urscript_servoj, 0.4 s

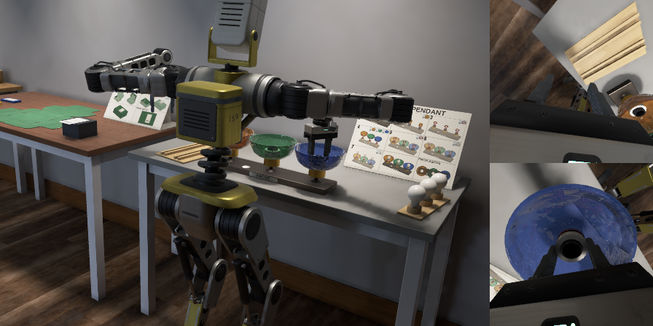R joints 86 55 -93 129 -96 86 14, 331 -183 113, 0 0 -100, -87 49 0, 54. L joints 102 109 -88 121 94 -103 -131, 250 469 197, 0 0 -100, 60 -80 0, 66. Torso joints 402. Base. Camera -1179 -831 599, 81 51 -30, 54 -84 5
servoj([1.5023, 0.9621, -1.6272, 2.2581, -1.6710, 1.5090, 0.2430]) # right
rq_move(129) # right
servoj([1.7735, 1.9059, -1.5387, 2.1147, 1.6330, -1.7994, -2.2854]) # left
rq_move(102) # left
set_torso([0.402])
set_base([0.000, 0.000, 0.0000])

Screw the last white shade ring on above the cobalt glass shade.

servoj([1.4846, 0.9626, -1.6109, 2.2596, -1.6781, 1.5163, 1.1418]) # right
rq_move(143) # right
servoj([1.7737, 1.9052, -1.5381, 2.1148, 1.6335, -1.8005, -2.2848]) # left
set_base([0.000, 0.000, -0.0001])
